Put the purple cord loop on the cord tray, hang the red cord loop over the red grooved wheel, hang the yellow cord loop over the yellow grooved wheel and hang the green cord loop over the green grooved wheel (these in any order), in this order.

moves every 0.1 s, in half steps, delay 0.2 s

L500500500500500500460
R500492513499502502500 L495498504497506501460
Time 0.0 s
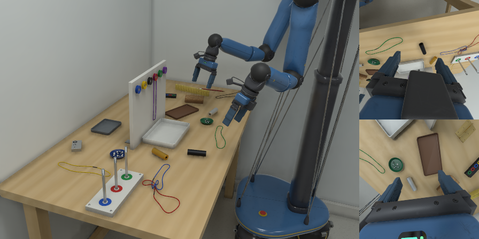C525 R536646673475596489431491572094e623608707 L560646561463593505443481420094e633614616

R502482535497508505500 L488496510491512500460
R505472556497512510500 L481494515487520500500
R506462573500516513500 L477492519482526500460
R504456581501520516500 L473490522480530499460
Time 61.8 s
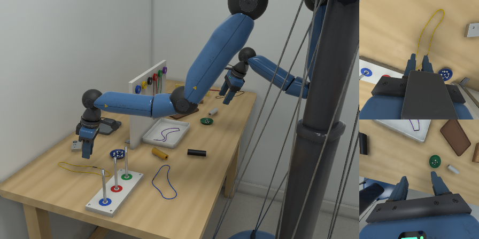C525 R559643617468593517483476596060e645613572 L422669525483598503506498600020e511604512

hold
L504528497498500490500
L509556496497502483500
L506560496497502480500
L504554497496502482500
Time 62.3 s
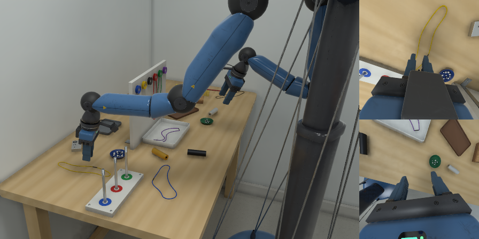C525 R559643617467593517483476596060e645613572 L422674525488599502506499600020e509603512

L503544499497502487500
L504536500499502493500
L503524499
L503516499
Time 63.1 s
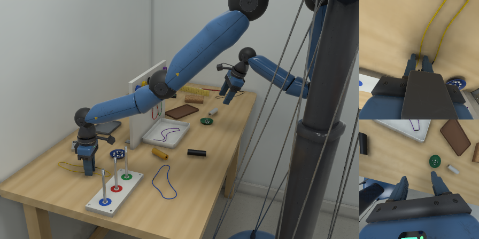C525 R559643617467593517483476596060e645613572 L423688525500600500508500600020e493592515

hold
hold
hold
hold
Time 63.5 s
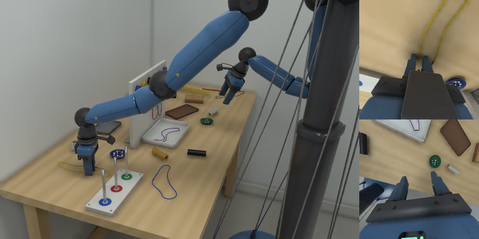C525 R559643617468593517483476596060e645613572 L423688525500600500508500600020e493592515

hold
hold
hold
L500482500501494503500
L500460500500488504500
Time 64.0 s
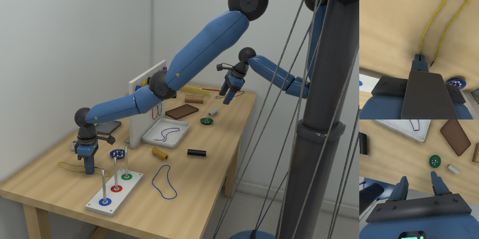C525 R559643617468593517483476596060e645613572 L423688525500600500508500600002e493592515

L503438499501484507500
L504420500503480513500
L509408500504476518500
L513398500506474519500
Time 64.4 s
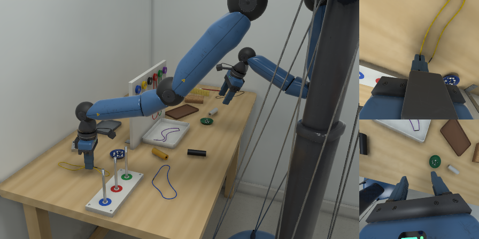C525 R559643617468593517483476596060e645613572 L423680525497600500500500600002e501598513

L517396502508474520500
L518398505509472522500
L522400509511472522500
L528402515512474520500
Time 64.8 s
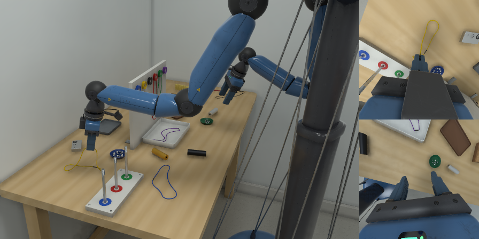C525 R559643617468593517483476596060e645613572 L426659525482598503482494598002e516606512

L536406521513474518500
L546410528515474514500
L554420539518476509500
L560430549519476503500
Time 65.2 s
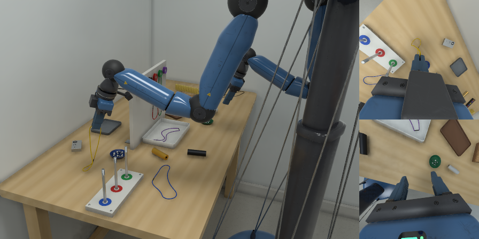C525 R559643617468593517483476596060e645613572 L432637528465594506464481591002e526610511

L565442558520476497500
L568454564521476495500
L571464568520476497500
L573468573520478497500
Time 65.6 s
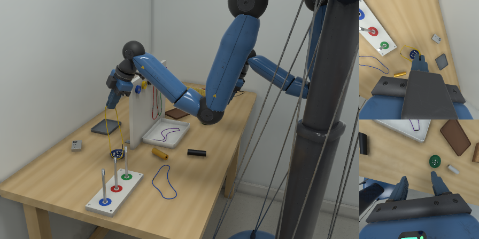C525 R559643617468593517483476596060e645613572 L445622538460591512449468580002e533612512

L572474575519478498500
L571478577519476498500
L568482578516476499500
L564486580513476500500
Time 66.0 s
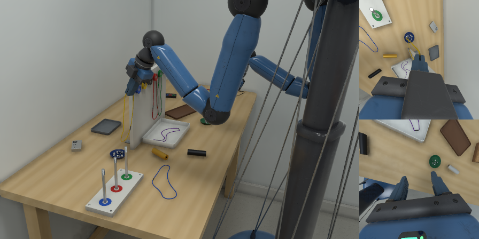C525 R559643617468593517483476596060e645613572 L461615554459590517435458564002e539613513

L563490584513476502500
L558490584512476504500
L544492576510478503500
L531496567508482502500
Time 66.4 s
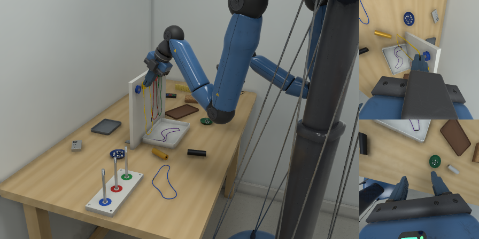C525 R559643617468593517483476596060e645613572 L475612572455587519425452546002e543613516

L511498553508488502500
L495498540506490501500
L490498524
L491500509503498499500
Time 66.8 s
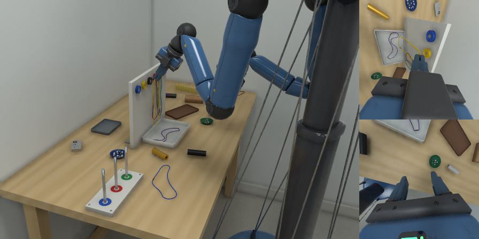C525 R559643617468593517483476596060e645613572 L482611587450585517421448532002e542612523

L495500502
hold
hold
hold
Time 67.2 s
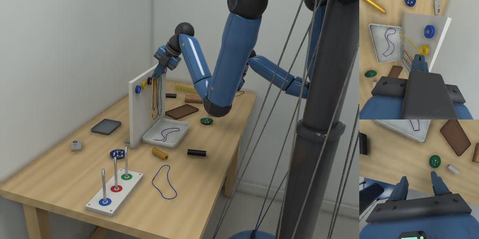C525 R559643617468593517483476596060e645613572 L480611590450585518420447528002e541611526

hold
hold
hold
hold
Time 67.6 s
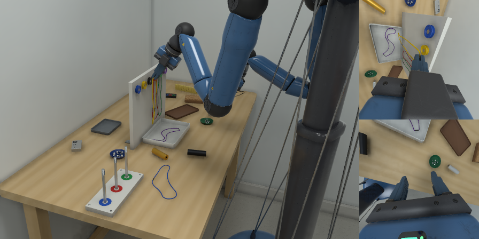C525 R559643617468593517483476596060e645613572 L480611590450585518420447528002e541611526

hold
hold
hold
hold
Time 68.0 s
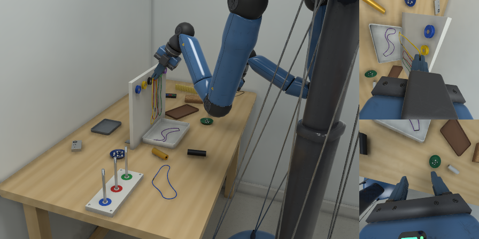C525 R559643617468593517483476596060e645613572 L480611590450585518420447528002e541611526

hold
hold
hold
hold
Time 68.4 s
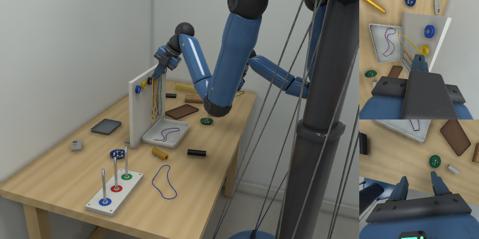C525 R559643617468593517483476596060e645613572 L480611590450585518420447528002e541611526

hold
hold
hold
hold
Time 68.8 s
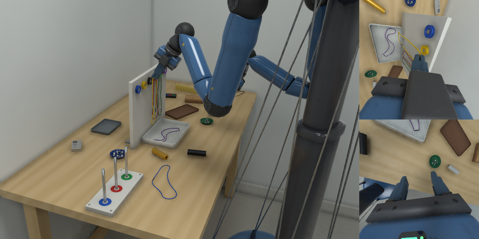C525 R559643617468593517483476596060e645613572 L480611590450585518420447528002e541611526

hold
hold
hold
hold
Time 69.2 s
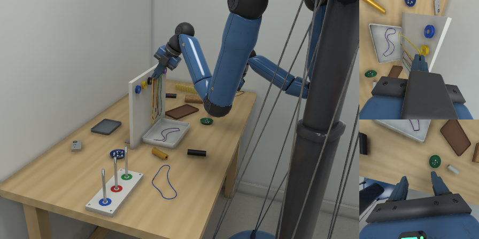C525 R559643617468593517483476596060e645613572 L480611590450585518420447528002e541611526

hold
hold
hold
hold
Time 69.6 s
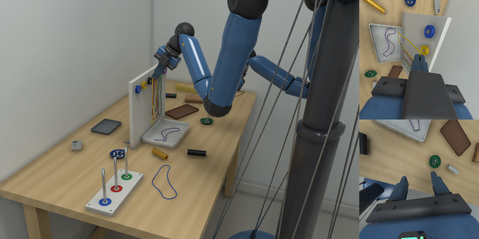C525 R559643617468593517483476596060e645613572 L480611590450585518420447528002e541611526

hold
hold
hold
hold
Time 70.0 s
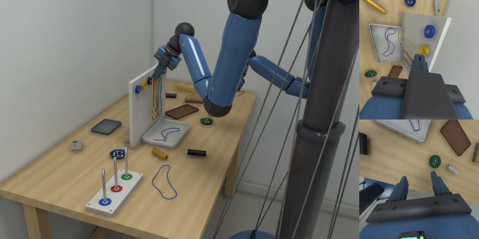C525 R559643617468593517483476596060e645613572 L480611590450585518420447528002e541611526

L486500506
L470500510500498500500
L466500509
L468502510
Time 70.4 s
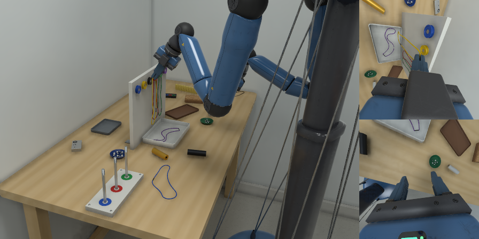C525 R559643617468593517483476596060e645613572 L479611590450585518420447528002e540611526

L470502510
L474500507
L481498506
L488500505
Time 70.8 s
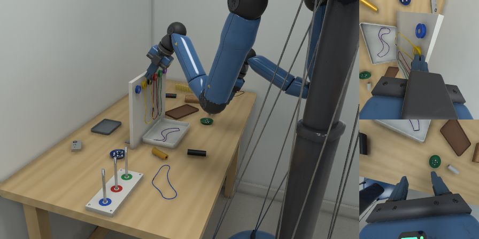C525 R559643617468593517483476596060e645613572 L472611593450585517420447527002e537610529

L494500504
hold
hold
hold
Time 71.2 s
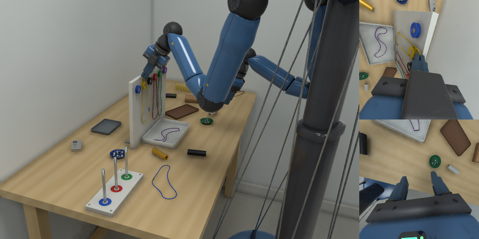C525 R559643617468593517483476596060e645613572 L469611594450585517420447528002e535609531

hold
L501500498
hold
hold
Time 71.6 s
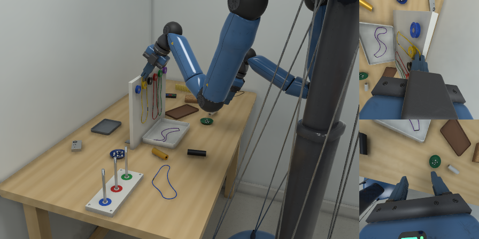C525 R559643617468593517483476596060e645613572 L469611594450585517420447528002e535609531

hold
hold
hold
L501498498500500500510
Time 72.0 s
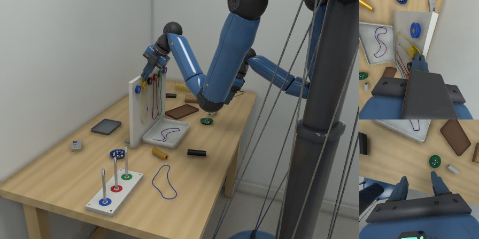C525 R559643617468593517483476596060e645613572 L469611594450585517420447528002e535609531

L501498498500500500506
hold
hold
hold
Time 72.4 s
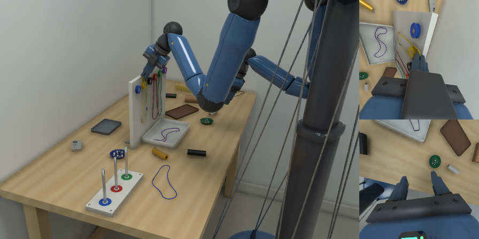C525 R559643617468593517483476596060e645613572 L469611593450585517420447528009e535609531

hold
L502500501
L505496498
L513492496499500502514
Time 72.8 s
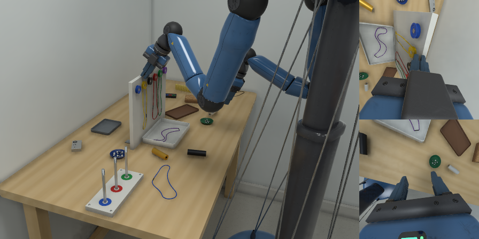C525 R559643617468593517483476596060e645613572 L469611593450585517420447528006e535609531

L525488490
L539486486501500503540
L554486483502500505540
L562484480504500506540
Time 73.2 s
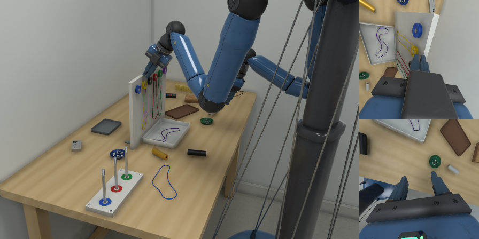C525 R559643617468593517483476596060e645613572 L472610592449585517420447528006e536609530

L563484478502498505540
L557486480500498504540
L541492485501500503540
L525496490502500501533
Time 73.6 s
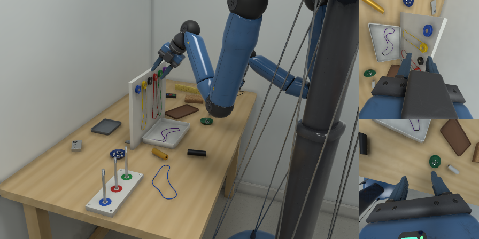C525 R559643617468593517483476596060e645613572 L485606588446582518422443526047e543612524

L512498495500500500500
hold
hold
hold
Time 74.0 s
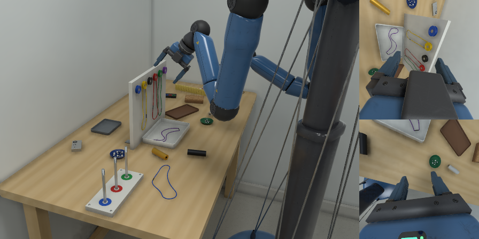C525 R559643617468593517483476596060e645613572 L491605586444581519423441526094e546613521

hold
hold
hold
hold
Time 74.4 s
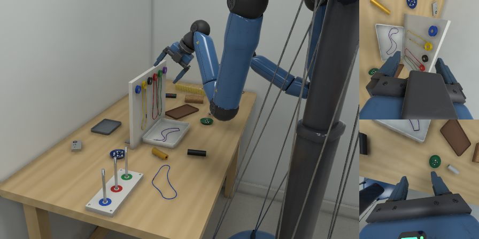C525 R559643617468593517483476596060e645613572 L491605586445581519423441526094e546612521

hold
hold
hold
hold
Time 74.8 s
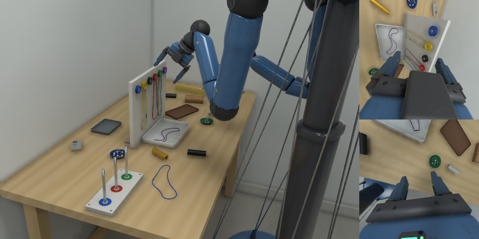C525 R559643617468593517483476596060e645613572 L491605586445581519423441526094e546612521

hold
hold
hold
hold
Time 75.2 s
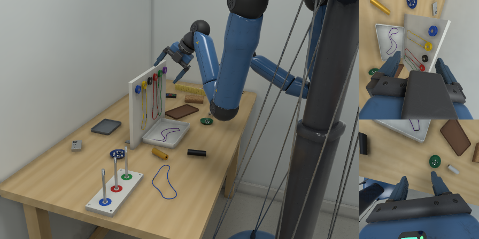C525 R559643617468593517483476596060e645613572 L491605586445581519423441526094e546612521

done
